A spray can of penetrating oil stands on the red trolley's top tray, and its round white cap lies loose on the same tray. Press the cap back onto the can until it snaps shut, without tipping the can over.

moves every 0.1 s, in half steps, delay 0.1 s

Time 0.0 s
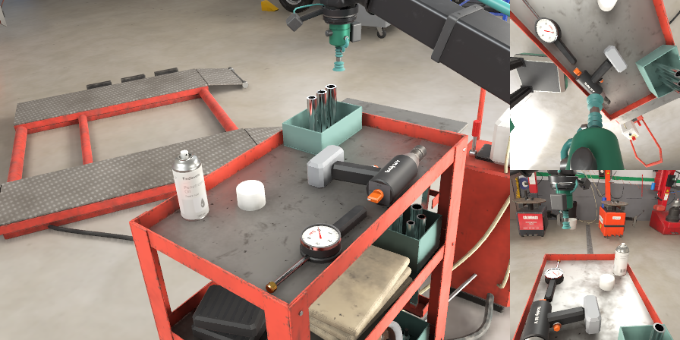C530 R533590501497600501457498590040e549550482

hold
R496502501503498501500
R489506500504494505500
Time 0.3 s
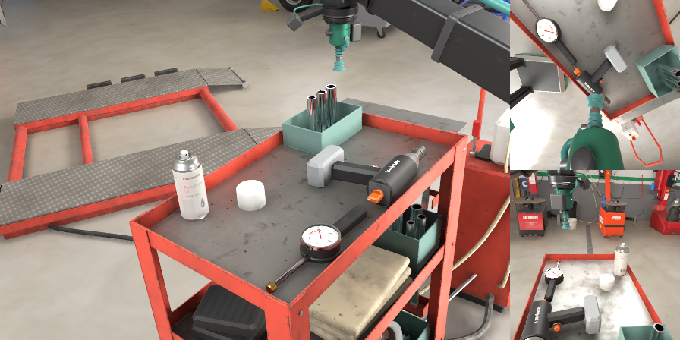C530 R532590501497600502456497590040e549550482

R483512500510490509500
R476518499513488512500
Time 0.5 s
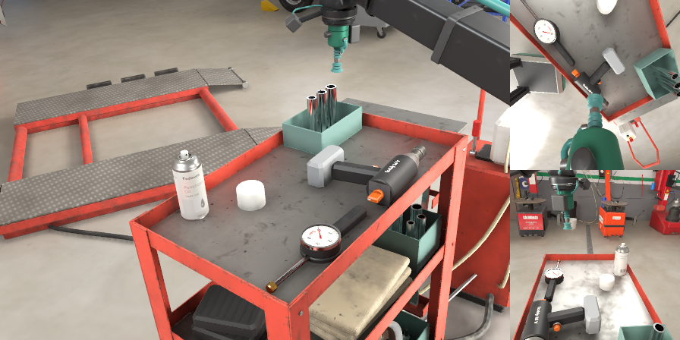C530 R531591501494600505453493588040e549551481

R468522500517484515500
R460526501519478516500
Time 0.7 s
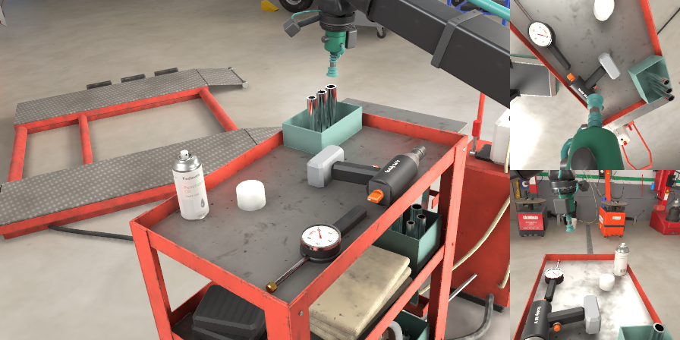C530 R528593501490599508450488586040e549553480

R453530501521476516500
R451534500523476515500
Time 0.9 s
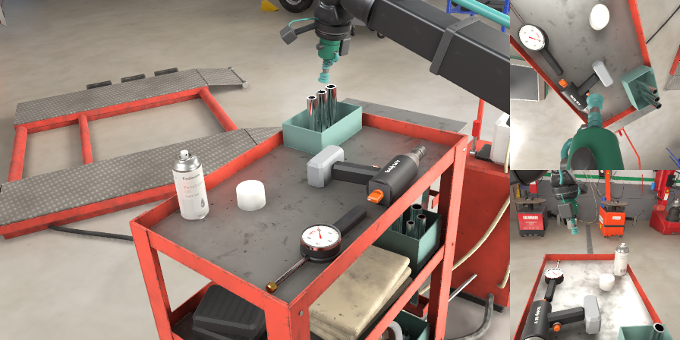C530 R522597501482597516443476578040e547558476

R448536499521474511500
R444540500523472508500
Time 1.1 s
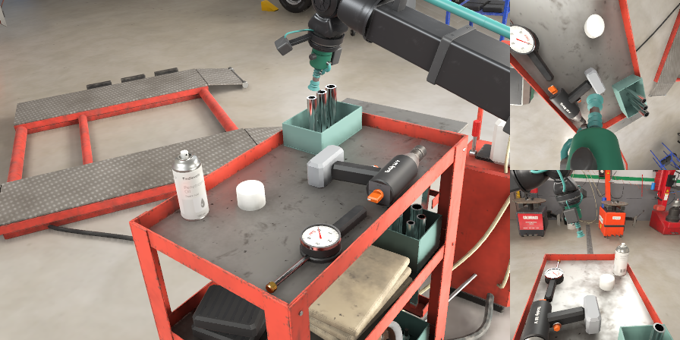C530 R517601501476594522437467570040e545562473

R441544501520470503500
R438548500516470498500
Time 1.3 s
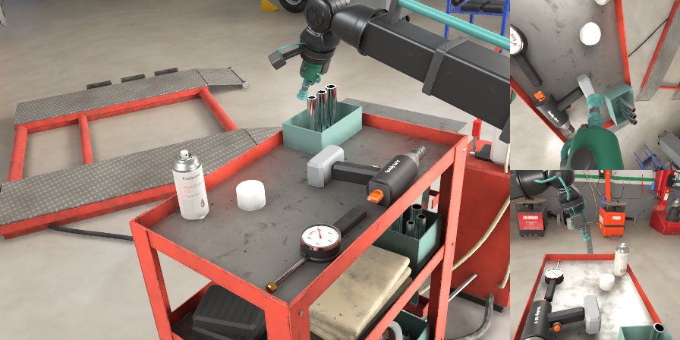C530 R511605501472592526430461560040e541567471

R438552500510468492500
R438552500504468488500
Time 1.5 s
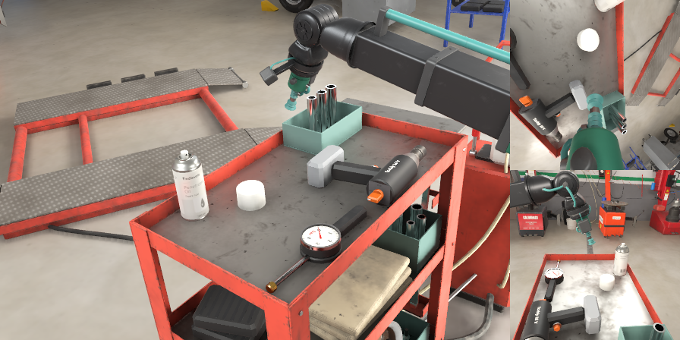C530 R504611501471592527423461550040e536572472

R444552500497470482500
R451548500494474479500
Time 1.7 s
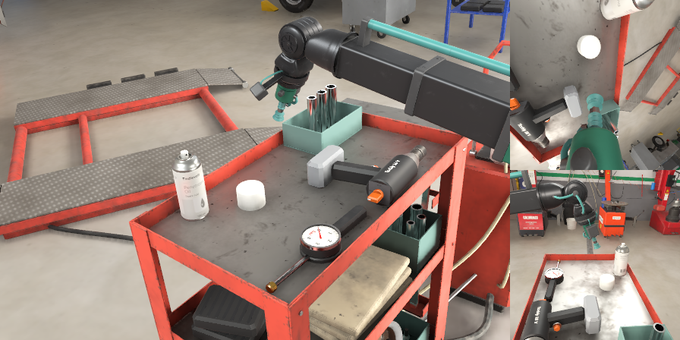C530 R498616501474594523415467541040e528576474

R453548501491474478500
R458548501487474477500
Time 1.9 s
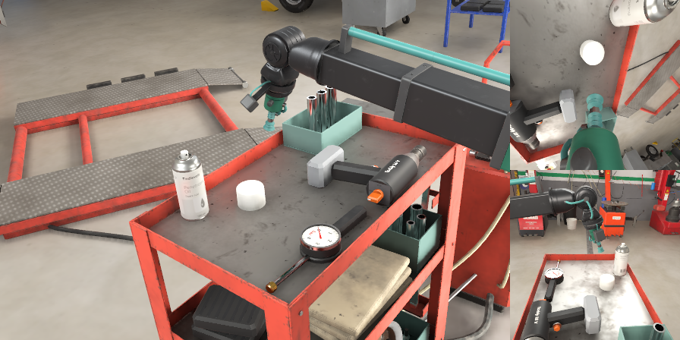C530 R493622501480596518409475534040e521579476

R461552500485476478500
R463554499485476478500
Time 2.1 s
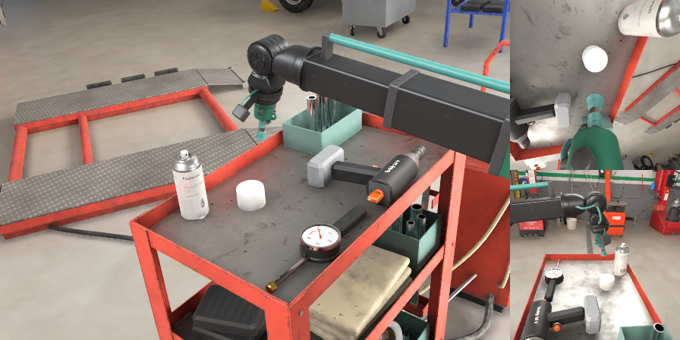C530 R488627502487598512405484526040e514583480

R468558500488474479500
R472558500489474483500
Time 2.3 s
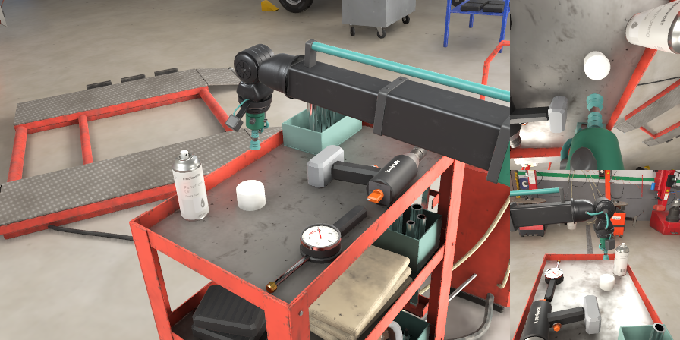C530 R485633502494600506402493518040e507587483

R480556499491480488500
R487552501493490492500
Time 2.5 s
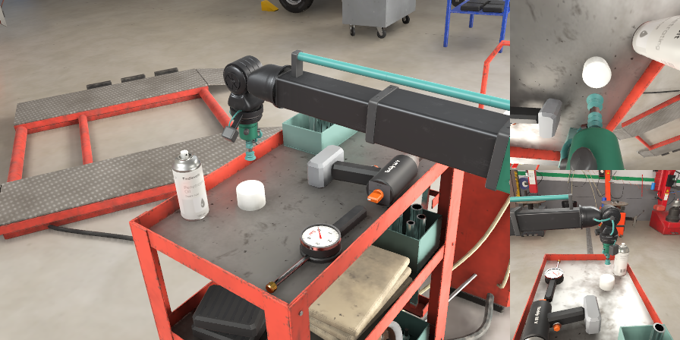C530 R482639502498600502401498510040e503593485

R494544500496496495500
R496530501497498499500
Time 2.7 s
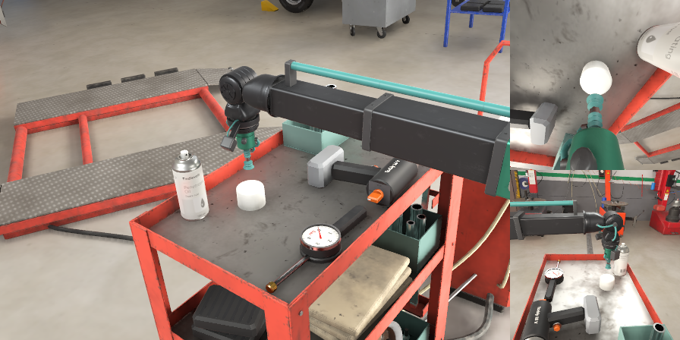C530 R482645502500600500400500508040e501597486

R498516501
R500508500
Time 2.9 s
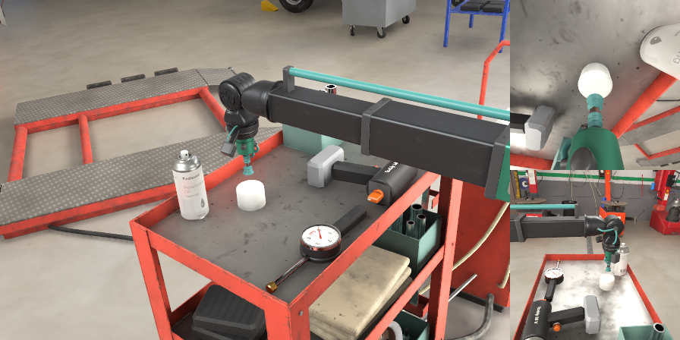C530 R481646502500600500400500508040e501599486

hold
hold
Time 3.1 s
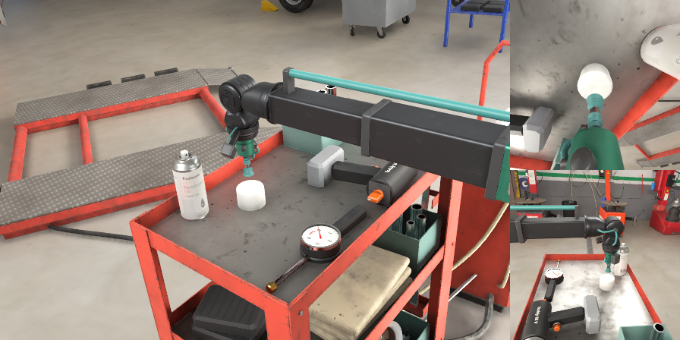C530 R481647502500600500400500508040e501599486

R500500500500500500460
R500514500
R500528500
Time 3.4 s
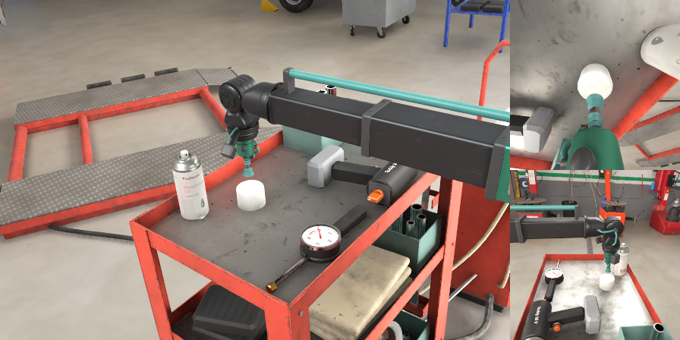C530 R481647502500600500400500508040e501600486

R500534500
R500530500
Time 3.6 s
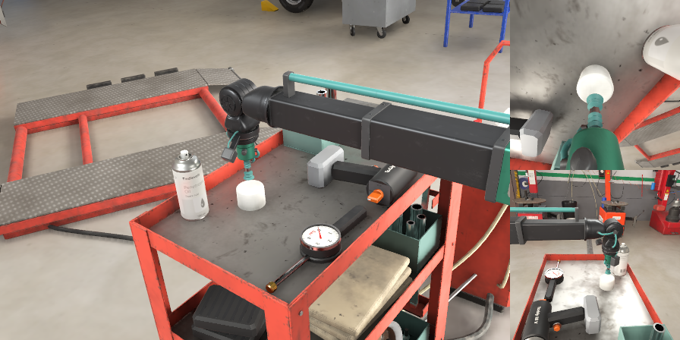C530 R481651502500600500400500508000e501604486

R500524500
R500518500
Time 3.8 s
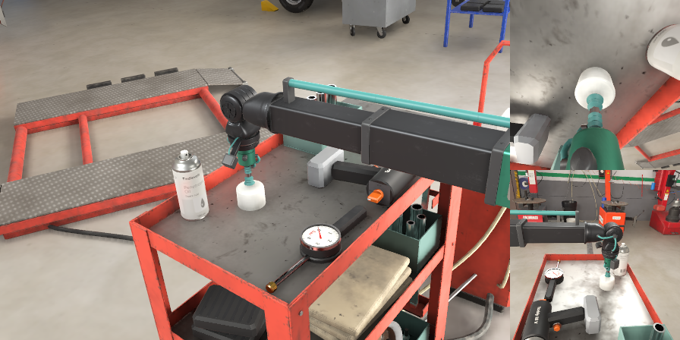C530 R481654502500600500400500508000e501606486

R500510500
R500504500
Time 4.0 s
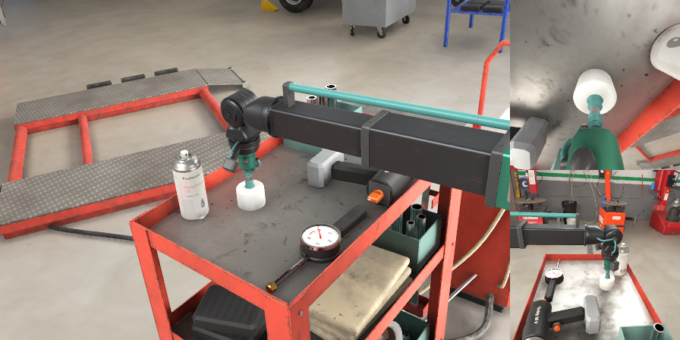C530 R481655501500600500400500508000e501607486

R501490502
R501474502
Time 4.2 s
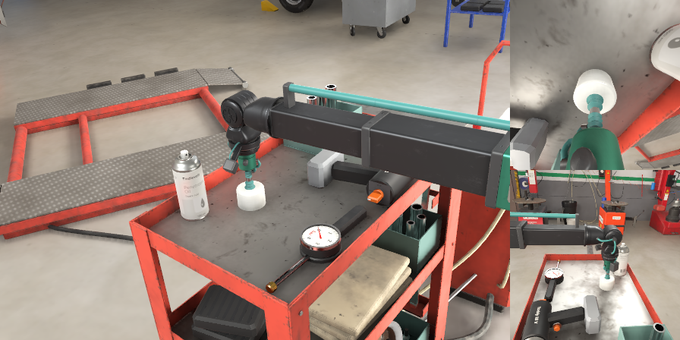C530 R481655501500600500400500508000e501606486

R500452500
R500436500
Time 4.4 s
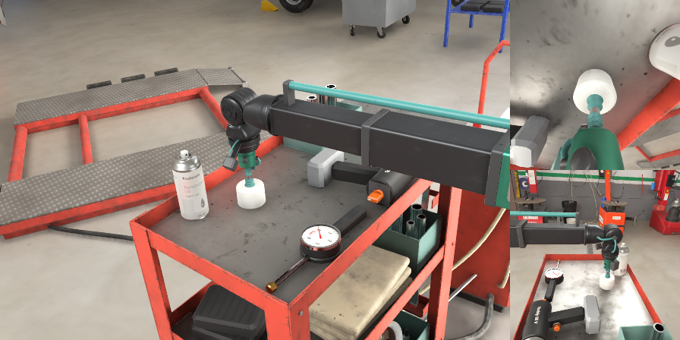C530 R481652502500600500400500508000e501602486

R500418500
R500406500
